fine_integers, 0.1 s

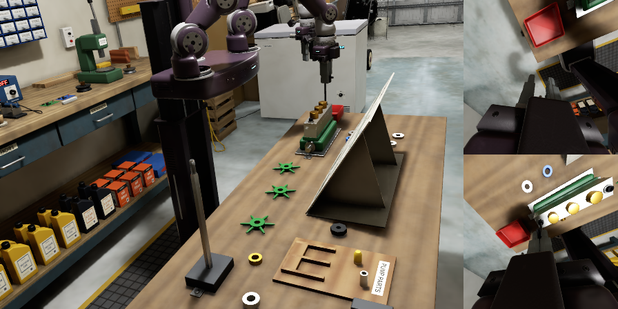R 399 135 1004, -1 0 -100, -29 -96 0, 5. L 276 341 1040, 0 0 -100, -56 -83 0, 26. Base. Camera 777 -1276 1385, -45 80 -40, 89 45 -11
39863,13502,100413,31048,-4680,-140,526,27590,34106,104000,30044,-9135,8,2560,0,0,0

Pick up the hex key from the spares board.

39948,13511,100567,31221,-3184,-152,0,27610,34104,104000,30046,-9134,5,2560,-3,13,0
